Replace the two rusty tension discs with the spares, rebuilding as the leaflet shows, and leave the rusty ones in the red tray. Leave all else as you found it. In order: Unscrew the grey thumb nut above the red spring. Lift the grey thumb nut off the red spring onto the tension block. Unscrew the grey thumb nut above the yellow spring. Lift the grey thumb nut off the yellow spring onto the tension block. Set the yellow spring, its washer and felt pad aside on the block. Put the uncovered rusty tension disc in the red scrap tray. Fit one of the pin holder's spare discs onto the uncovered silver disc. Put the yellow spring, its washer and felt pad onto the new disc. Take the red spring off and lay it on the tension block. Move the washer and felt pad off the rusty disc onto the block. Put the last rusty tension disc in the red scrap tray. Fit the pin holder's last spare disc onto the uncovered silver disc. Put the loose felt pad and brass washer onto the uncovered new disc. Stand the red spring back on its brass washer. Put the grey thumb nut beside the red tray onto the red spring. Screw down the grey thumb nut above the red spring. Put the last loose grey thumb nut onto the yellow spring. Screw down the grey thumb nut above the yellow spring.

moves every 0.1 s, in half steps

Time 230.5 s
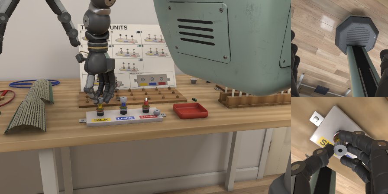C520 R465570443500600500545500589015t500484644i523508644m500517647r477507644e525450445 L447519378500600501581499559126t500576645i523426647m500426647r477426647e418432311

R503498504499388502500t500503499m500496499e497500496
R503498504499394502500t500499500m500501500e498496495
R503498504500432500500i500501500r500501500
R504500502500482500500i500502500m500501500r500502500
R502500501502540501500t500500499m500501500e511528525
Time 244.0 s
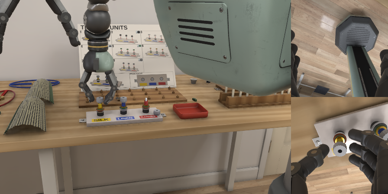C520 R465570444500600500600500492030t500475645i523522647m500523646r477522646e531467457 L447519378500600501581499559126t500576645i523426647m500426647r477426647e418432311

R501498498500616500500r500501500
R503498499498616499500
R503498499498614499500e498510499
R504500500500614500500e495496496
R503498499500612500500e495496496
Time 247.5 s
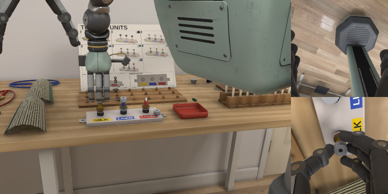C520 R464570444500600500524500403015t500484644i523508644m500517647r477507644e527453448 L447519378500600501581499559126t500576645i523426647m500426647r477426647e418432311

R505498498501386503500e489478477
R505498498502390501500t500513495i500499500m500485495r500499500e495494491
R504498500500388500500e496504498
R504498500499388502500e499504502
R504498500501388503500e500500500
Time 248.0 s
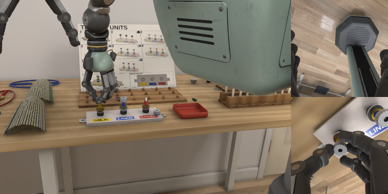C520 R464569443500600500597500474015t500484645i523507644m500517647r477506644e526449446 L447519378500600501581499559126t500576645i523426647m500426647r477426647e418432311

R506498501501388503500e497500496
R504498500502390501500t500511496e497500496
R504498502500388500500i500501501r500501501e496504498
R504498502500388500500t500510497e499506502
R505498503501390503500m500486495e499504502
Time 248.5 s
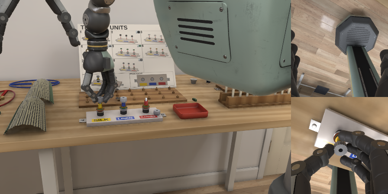C520 R464569443500600500569500572015t500484645i523508644m500517648r477507644e525449445 L447519378500600501581499559126t500576645i523426647m500426647r477426647e418432311

R504498502501388503500t500509497i500501500m500487495r500501500e500500500
R504498502500390500500t500509497m500489496r500501500e496504498
R504498502500388500500t500507497i500502500r500502500
R502498501499414502500t500507498i500502501r500502501
R502498501500458500500m500488496
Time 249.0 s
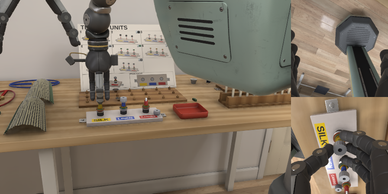C520 R465569443500600500478500597016t500483645i523510645m500517648r477509645e525447443 L447519378500600501581499559126t500576645i523426647m500426647r477426647e418432311

Rt500509497i500500501
Ri500499500r500499500
Rt500508497
R502490501t500507498i500501500m500490497r500500499
R502474501t500506498r500501500e512496512
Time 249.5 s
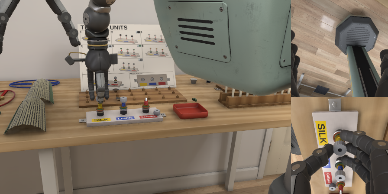C520 R465568444501600500473500596016t500483645i523510645m500517648r477509645e524446442 L447519378500600501581499559126t500576645i523426647m500426647r477426647e418432311

R503468499501512503500m500491497e516498518
R502478496500530500500m500489496e511504514
R499490493500554500500e505524518
R495496491500580500500e505540527
R495498491500598500500
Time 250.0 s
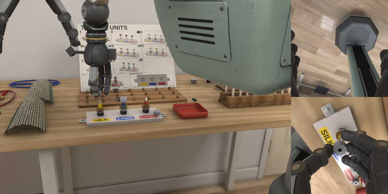C520 R463564442500600500523500597016t500483645i523511646m500517648r477509645e528450448 L447519378500600501581499559126t500576645i523426647m500426647r477426647e418432311

R498498490500602500500
R496498489500604500500
R494498489501606498500
R496498489499604497500m500488496
R496498489500604500500
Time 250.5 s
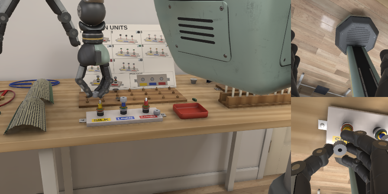C520 R462564440500600500594500534016t500483645i523511646m500517648r477510645e528459452 L447519378500600501581499559126t500576645i523426647m500426647r477426647e418432311

R495500491500604500500e496524503
R496500489500606500500e494522499
R496498489501606498500
R494498489500606500500e494524499
R494498489500604500500e492510494
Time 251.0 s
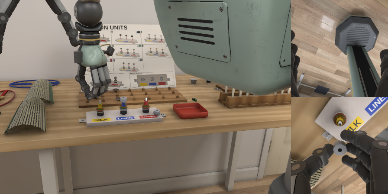C520 R460564437500600500580500440016t500483645i523511646m500517648r477510645e527465453 L447519378500600501581499559126t500576645i523426647m500426647r477426647e418432311

R496498489500604500500e492508494
R497502492500594500500e492510494
R499512493500574500500e489506490
R501522494500550500500e489508490
R501532498500522500500
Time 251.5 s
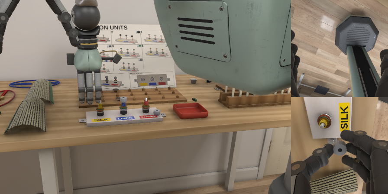C520 R458568435500600500524500403016t500483645i523511646m500517648r477510645e525467451 L447519378500600501581499559126t500576645i523426647m500426647r477426647e418432311

R503530499500506500500
hold
hold
hold
hold
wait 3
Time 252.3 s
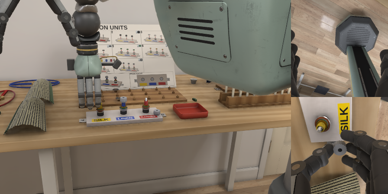C520 R459571435500600500523500403016t500483645i523511646m500517648r477510645e525469451 L447519378500600501581499559126t500576645i523426647m500426647r477426647e418432311

R503512499
R503528499
R501536498
R502534501t500505499m500491497
R503528499t500502500m500497499
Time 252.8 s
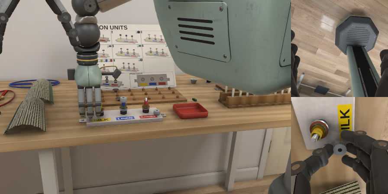C520 R458579435500600500523500403016t500482646i523511646m500517648r477510645e524474450 L447519378500600501581499559126t500576645i523426647m500426647r477426647e418432311

R503520499t500499500m500501500
R503510499i500501500r500501500
Rt500499499i500502500m500501500r500502500
Rm500501500r500502500
Rt500497500i500504500m500504500r500504500
Rt500493500i500508501m500507500r500509501
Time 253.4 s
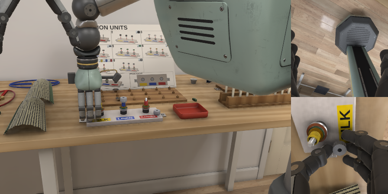C520 R458581435500600500523500403020t500481645i523513646m500518647r477512645e523476450 L447519378500600501581499559126t500576645i523426647m500426647r477426647e418432311

Rt500489500i500511501m500511500r500512501
Rt500489499m500510499r500510501
Rt500491499i500506500m500508499
R503496499t500494499i500503500m500504499r500503500
R503480499t500498500m500499500
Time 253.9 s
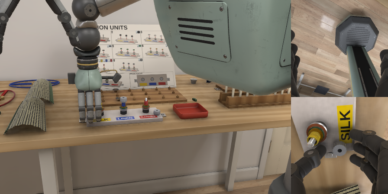C520 R458581435500600500523500403043t500469644i523524646m500530646r477524646e523476450 L447519378500600501581499559126t500576645i523426647m500426647r477426647e418432311

R503460499t500501500i500501500m500500501
R503440499t500508499i500497499m500497500r500497499
R504428500t500502500i500501500m500498500r500501500
R503436499m500499500
R502454501t500504500i500498500m500496500r500498500
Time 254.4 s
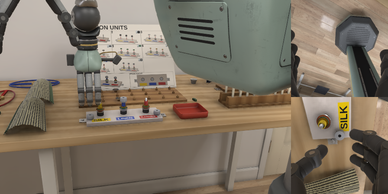C520 R458566435500600501523501403038t500472644i523524646m500528646r477524646e526467452 L447519378500600501581499559126t500576645i523426647m500426647r477426647e418432311

R503476499t500500501i500501501m500499501r500501501
Rt500502500i500499500m500499500r500499500
Rt500500501i500502501m500499500r500502501
Ri500501500r500501500
Ri500502500r500502500
Rt500493503i500512502m500507502r500511502
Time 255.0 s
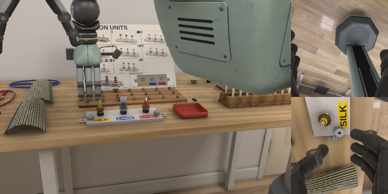C520 R458563435500600500523500403034t500473645i523526647m500525647r477525647e526466452 L447519378500600501581499559126t500576645i523426647m500426647r477426647e418432311

Rt500479505i500537502m500522504r500537502
Rt500460502i500554496m500536502r500554496
Rt500461499i500557486m500536499r500557486
Rt500471496i500543481m500528496r500543481
Ri500523486m500516496
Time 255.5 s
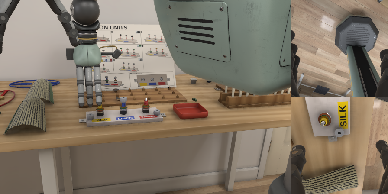C520 R458563435500600500523500403120t500431648i523594636m500569648r477594636e526466451 L447519378500600501581499559126t500576645i523426647m500426647r477426647e418432311

Rt500490497i500511492r500513491
Rt500493497i500506495r500505496
R502498501t500498499m500499500r500503498
Rt500504499m500495500
R504500502t500508500m500491500
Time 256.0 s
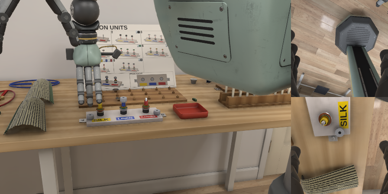C520 R458563435500600500523500403123t500428646i523603629m500569647r477603629e526466451 L447519378500600501581499559126t500576645i523426647m500426647r477426647e418432311

R505500503t500510500m500490500
R507500503t500510500m500490500
R505500503t500509500m500490500
R505502503t500507499m500489500
R506502505t500506499m500489500
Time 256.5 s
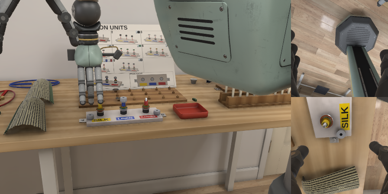C520 R459564436500600500523500403094t500441646i523603629m500553647r477603629e526466452 L447519378500600501581499559126t500576645i523426647m500426647r477426647e418432311

R506502505t500506499m500489499
R506502505t500507500m500489495
R508502506t500508500m500489491
R508502506t500509500m500489487
R508502506t500509497m500490488
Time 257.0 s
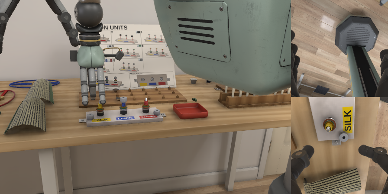C520 R460565438500600500523500403066t500451645i523603629m500534636r477603629e528466453 L447519378500600501581499559126t500576645i523426647m500426647r477426647e418432311

R508502506t500509494m500490493
R508504506t500509491m500490497
R507504508t500509488m500494499
R509504509t500510489m500495500
R509502509t500510492m500497500
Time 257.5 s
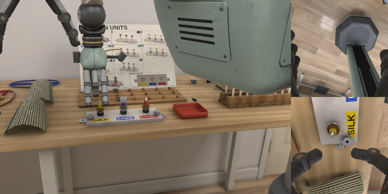C520 R462566440500600500523500403039t500467631i523603629m500524631r477603629e529467455 L447519378500600501581499559126t500576645i523426647m500426647r477426647e418432311

R507502508t500508496
R507502508t500507499
R508504506t500506501
R508504506t500504501
R508502506
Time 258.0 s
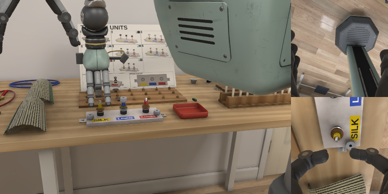C520 R463568442500600500523500403029t500475629i523603629m500522631r477603629e530468456 L447519378500600501581499559126t500576645i523426647m500426647r477426647e418432311

R506500505
R506502505
R506502505
R506502505
R505502503
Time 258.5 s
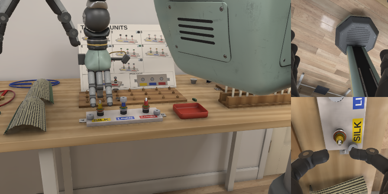C520 R464568443500600500523500403028t500476629i523603629m500522631r477603629e531468457 L447519378500600501581499559126t500576645i523426647m500426647r477426647e418432311

R504502500
R504504500
R504504502
R502502501
R503502499
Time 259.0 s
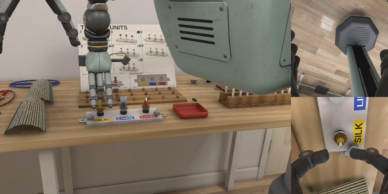C520 R464570444500600500523500403028t500476629i523603629m500522631r477603629e531469457 L447519378500600501581499559126t500576645i523426647m500426647r477426647e418432311

R504502497
R503502499
hold
hold
hold
R504512497t500502500m500497500e494502495
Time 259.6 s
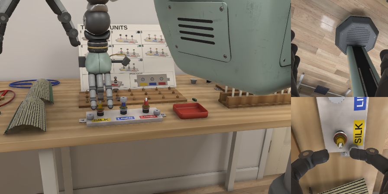C520 R465570444500600500523500403028t500476629i523603629m500522631r477603629e531469457 L447519378500600501581499559126t500576645i523426647m500426647r477426647e418432311

R504526497t500500499m500498499
R504532497t500502499i500497502m500495498r500497502
R503532499t500502500i500499500m500499500r500500499
R503524499t500501500m500499500r500501499
R503518499t500502499i500498502m500497499r500498502
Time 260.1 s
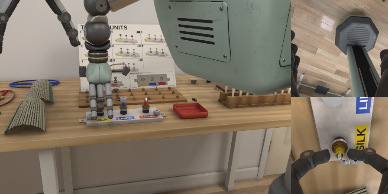C520 R465578443500600500523500403023t500478629i523601630m500519630r477602630e530473456 L447519378500600501581499559126t500576645i523426647m500426647r477426647e418432311

R503510499t500502500i500502499m500498501r500501499
Rt500505500m500496501
Rm500496501r500502498
Rt500504500m500495500
Rt500504500m500500499
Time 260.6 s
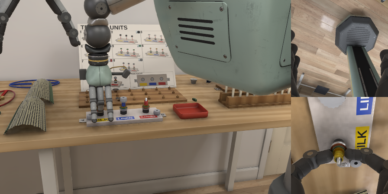C520 R465580443500600500523500403015t500482629i523603629m500515631r477602629e530474456 L447519378500600501581499559126t500576645i523426647m500426647r477426647e418432311

Rt500499500m500498499
Rt500501498i500498502m500495497r500497503
Rt500501498i500494505m500494497r500495505
Rt500502499i500492506m500494498r500494505
Ri500493505r500494505
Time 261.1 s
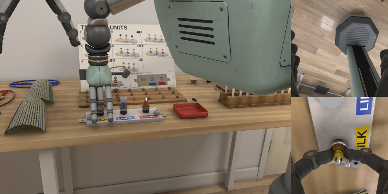C520 R465580443500600500523500403014t500482628i523597634m500514630r477599633e530474456 L447519378500600501581499559126t500576645i523426647m500426647r477426647e418432311

Ri500494505r500494505
Ri500493504r500493505
Ri500493504
R502496501r500497502
R502492501i500494504r500496502
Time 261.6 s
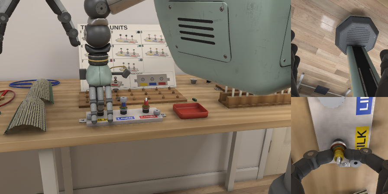C520 R465580443500600500523500403014t500482629i523588640m500514631r477590639e530474456 L447519378500600501581499559126t500576645i523426647m500426647r477426647e418432311

R502484501i500495503r500496502
R504474502t500502499r500496502
R504468502m500494497r500496502
R503468499t500503499m500495498r500496502
R503468499
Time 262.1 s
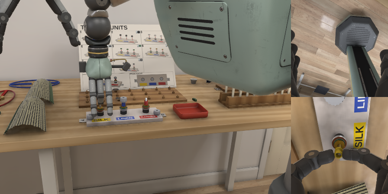C520 R465573443500600501523501403009t500484628i523583643m500511630r477584642e531470457 L447519378500600501581499559126t500576645i523426647m500426647r477426647e418432311

R503470499
R503476499t500503499
R504482497m500496498
R517488492
R533496487
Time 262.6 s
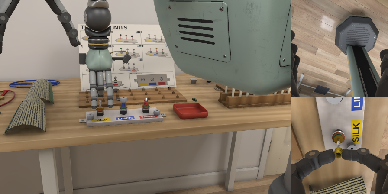C520 R466568443500600500523500403008t500485628i523583643m500510630r477583643e533467458 L447519378500600501581499559126t500576645i523426647m500426647r477426647e418432311

R549504481
R556514475498502499500
R539526483
R516536494
R503526499
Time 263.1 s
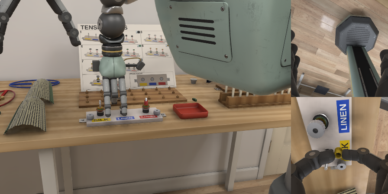C520 R476573439500600500522500402008t500485628i523583643m500510630r477583643e538470462 L447519378500600501581499559126t500576645i523426647m500426647r477426647e418432311

hold
R503498499
hold
R504494500
R502476501
